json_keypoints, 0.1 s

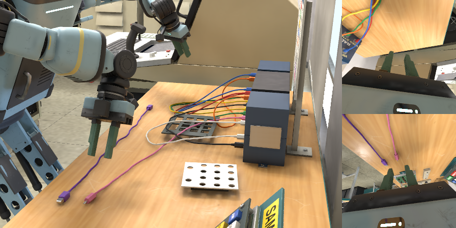R 445 -389 104, -4 -49 -87, 100 -9 1, 32. L 448 420 177, 28 41 -87, -82 57 0, 31. Base. Camera 847 -1271 528, -24 91 -33, 97 26 0
{"right": {"points": [449.5, -329.8, 208.5, 419.2, -386.6, 104.0, 470.5, -391.3, 104.3]}, "left": {"points": [413.7, 370.6, 280.7, 426.8, 434.3, 176.8, 468.5, 405.7, 176.7]}, "base": [0.0, 0.0, 0.000]}

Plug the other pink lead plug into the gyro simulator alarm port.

{"right": {"points": [444.3, -350.6, 173.9, 410.3, -405.9, 69.7, 461.3, -413.8, 70.0]}, "left": {"points": [413.9, 370.4, 280.7, 427.0, 434.2, 176.8, 468.7, 405.6, 176.7]}, "base": [0.2, 0.1, 0.000]}
